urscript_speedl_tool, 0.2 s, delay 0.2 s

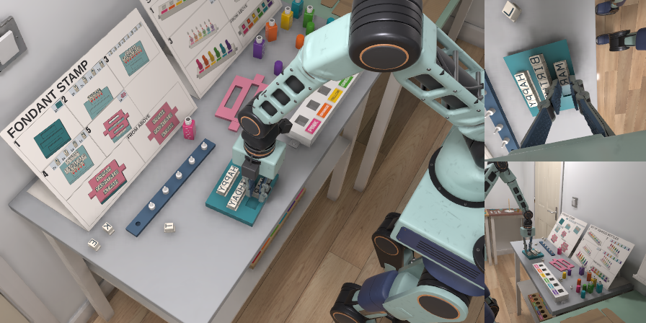R 34 1113 640, -1 100 0, 90 0 -44, 18. Base. Camera 1156, 0 84 54, 100 0 0

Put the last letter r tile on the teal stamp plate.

speedl(in_tool([0.000, 0.000, 0.000, 0.00, 0.00, 0.00]), a=5)
rq_move(203)
set_base([0.000, 0.000, 0.00])
